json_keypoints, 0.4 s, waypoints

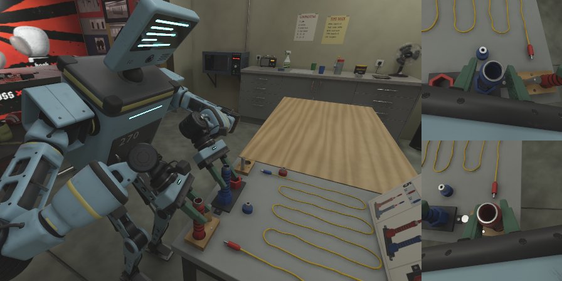R 534 -208 98, 69 19 -70, 25 -97 -1, 28. L 538 -54 103, 70 -16 -69, -24 -97 -2, 48. Base. Camera 721 -535 497, -41 80 -45, 89 46 1
{"right": {"points": [450.6, -229.9, 181.1, 527.7, -184.2, 97.7, 539.8, -231.0, 97.3]}, "left": {"points": [453.6, -34.9, 186.2, 530.0, -87.3, 102.7, 546.3, -21.1, 103.9]}, "base": [0.0, 0.0, 0.000]}

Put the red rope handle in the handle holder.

{"right": {"points": [450.6, -229.9, 190.1, 531.2, -197.9, 106.6, 536.2, -217.2, 106.4]}, "left": {"points": [449.3, -33.2, 193.0, 525.7, -85.7, 109.4, 542.0, -19.5, 110.6]}, "base": [0.1, -0.1, 0.000]}
